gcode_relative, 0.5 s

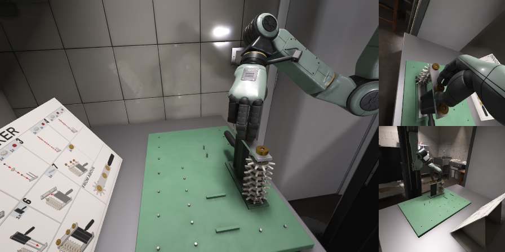R 481 68 190, 0 0 -100, 45 89 0, 28, tips 19 33 148, 30 80 150, 8 80 150, -13 48 79. Base. Camera 631 481 422, 2 -89 -46, -100 0 -4

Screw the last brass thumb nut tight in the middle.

G91 G1 X0.3 Y1.2 Z0.0 A0.0 B-0.1 C1.1 S21.9
M100 (thumb) 0.0 3.9 0.0
M100 (index) 0.0 -4.1 0.0
M100 (middle) 0.0 -6.1 -1.0
